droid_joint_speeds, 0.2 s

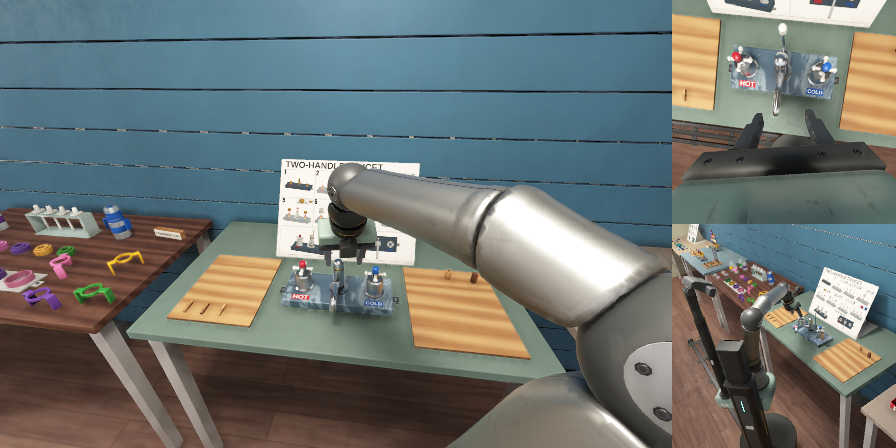R joints -37 -24 -52 116 -29 61 28, 373 -220 231, 31 -21 -93, -55 -83 0, 59. Torso joints 378. Base. Camera 4 94 595, 68 -54 -49, -62 -79 0

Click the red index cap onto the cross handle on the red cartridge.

done
